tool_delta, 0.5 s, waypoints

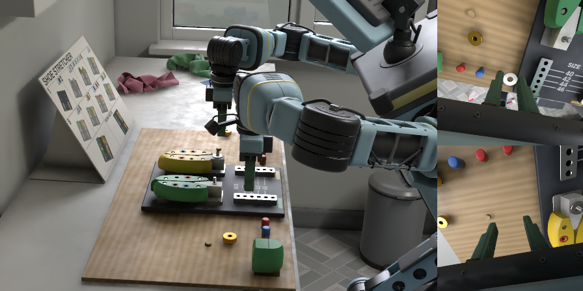R 31 659 1658, 0 100 0, -5 0 -100, 44. L 88 645 1311, 1 100 0, 4 0 100, 23. Base. Camera 757, 1 39 92, 100 -3 0

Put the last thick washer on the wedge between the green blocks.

R507364527500500500500 L575574502500501500478 B500500500
